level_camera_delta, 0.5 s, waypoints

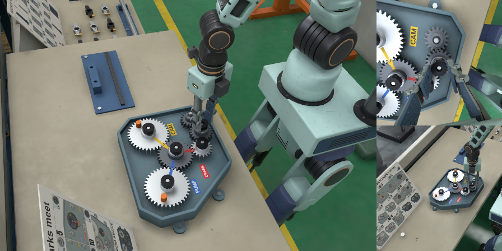R 90 726 652, 0 100 1, 71 0 70, 33. Base. Camera 828, 5 75 65, 100 -7 0

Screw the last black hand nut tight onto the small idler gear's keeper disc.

R500500500500500500485
